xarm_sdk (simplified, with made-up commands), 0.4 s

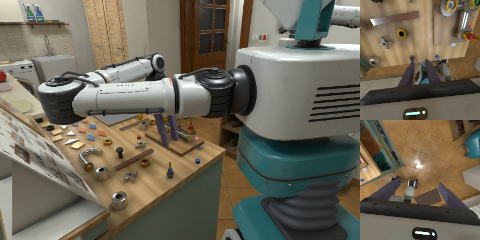R 384 -216 260, 0 0 -100, 0 -100 0, 128. L 241 315 119, -21 -15 -97, 57 -82 0, 36. Base. Camera -369 388 481, 89 -16 -42, -18 -98 -2
right.set_servo_cartesian([383.8, -216.5, 259.6, -179.9, 0.0, 0.0])
right.set_gripper_position(850)
left.set_servo_cartesian([240.9, 315.3, 119.2, 179.8, 14.7, 34.9])
left.set_gripper_position(236)
base.move(0.0, 0.0, 0.0)

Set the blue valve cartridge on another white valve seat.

right.set_servo_cartesian([383.6, -216.5, 259.6, -180.0, 0.0, 0.0])
left.set_servo_cartesian([205.8, 337.0, 89.2, 180.1, 17.9, 34.0])
base.move(0.1, 0.1, 0.0)
